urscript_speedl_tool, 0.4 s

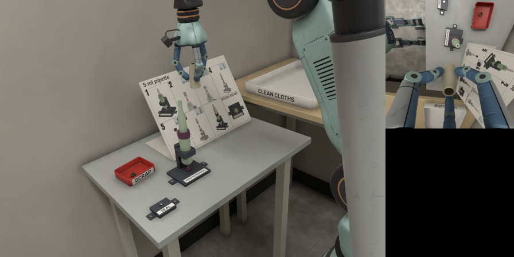R -22 266 854, 0 100 0, -32 0 95, 26, tips 0 -21 146, 18 10 147, -18 10 147. Base. Camera 1351, -4 46 89, 100 10 0

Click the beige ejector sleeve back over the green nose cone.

speedl(in_tool([0.121, -0.012, 0.014, 0.00, 0.00, -0.99]), a=5)
rq_move(235)
set_thumb([0.000, 0.000, 0.000])
set_index([0.000, 0.000, 0.000])
set_middle([0.000, 0.000, 0.000])
set_base([0.000, 0.000, 0.000])
